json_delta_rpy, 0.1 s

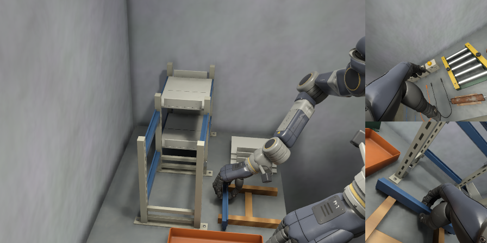R 448 -243 890, 18 -2 -98, 98 -12 18, 14, tips 15 31 124, 24 60 125, 6 60 125, -10 40 64, -21 39 58. L 434 402 1309, 0 0 -100, -100 0 0, 96, tips 15 12 123, 21 -106 124, 4 -106 125, -13 -107 122, -28 -104 102. Base. Camera 636 831 1812, -3 -86 -51, -100 3 1

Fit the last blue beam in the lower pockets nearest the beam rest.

{"right": {"position": {"x": 0.0, "y": 0.3, "z": 1.1}, "grip": 0.00, "ring": {"ring_x": 0.0, "ring_y": 0.0, "ring_z": -1.4}, "little": {"little_x": 0.2, "little_y": 1.0, "little_z": -1.4}}}
